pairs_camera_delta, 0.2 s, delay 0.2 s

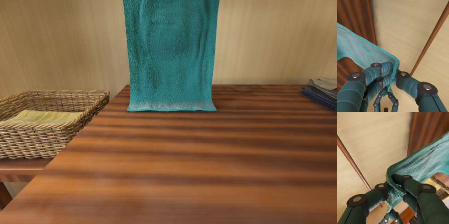R 102 -320 353, -57 18 80, 1 98 -21, 0, tips 0 -5 146, 12 4 147, -12 7 149. L -96 -340 341, 58 17 79, 0 -98 20, 0, tips 0 3 146, 12 -8 147, -12 -5 146. Base. Head 0 24. Camera 955, 0 -91 -41

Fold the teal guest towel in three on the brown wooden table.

R: position x=+1 y=+18 z=+44 rotation rx=-2.5 ry=+0.9 rz=-0.1 thumb thumb_x=+0 thumb_y=+27 thumb_z=-17 index index_x=+0 index_y=-21 index_z=-11 middle middle_x=+0 middle_y=-25 middle_z=-13 | L: position x=+0 y=+18 z=+45 rotation rx=-2.4 ry=-0.8 rz=-0.3 thumb thumb_x=+0 thumb_y=-25 thumb_z=-16 index index_x=+0 index_y=+23 index_z=-12 middle middle_x=+0 middle_y=+20 middle_z=-11
